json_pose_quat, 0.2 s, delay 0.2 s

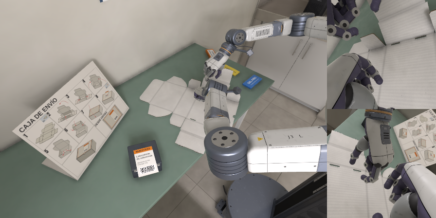R 549 -123 149, 3 12 -99, 35 93 12, 28, tips 16 17 107, 16 77 108, 6 44 74, -10 40 66, -21 39 59. L 535 -19 81, 1 -2 -100, -58 81 -2, 28, tips 15 -14 126, 16 -70 117, 6 -44 72, -10 -40 64, -21 -39 58. Base. Camera 376 631 764, 34 -57 -75, -86 -51 0
{"right": {"position": [0.549, -0.123, 0.149], "rotation": [0.007, 0.179, 0.982, 0.061], "gripper": 0.028, "thumb": [0.016, 0.017, 0.107], "index": [0.016, 0.077, 0.108], "middle": [0.006, 0.044, 0.074], "ring": [-0.010, 0.040, 0.066], "little": [-0.021, 0.039, 0.059]}, "left": {"position": [0.535, -0.019, 0.081], "rotation": [0.003, -0.307, 0.952, -0.011], "gripper": 0.028, "thumb": [0.015, -0.014, 0.126], "index": [0.016, -0.070, 0.117], "middle": [0.006, -0.044, 0.072], "ring": [-0.010, -0.040, 0.064], "little": [-0.021, -0.039, 0.058]}, "base": [0.000, 0.000, 0.000]}

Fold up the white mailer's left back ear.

{"right": {"position": [0.551, -0.125, 0.078], "rotation": [0.002, 0.209, 0.978, 0.008], "middle": [0.006, 0.043, 0.075]}, "left": {"position": [0.586, 0.044, 0.098], "rotation": [0.005, -0.261, 0.964, -0.038], "gripper": 0.031, "thumb": [0.016, -0.016, 0.107], "index": [0.016, -0.077, 0.107], "middle": [0.006, -0.044, 0.075], "ring": [-0.010, -0.040, 0.067], "little": [-0.021, -0.039, 0.060]}}
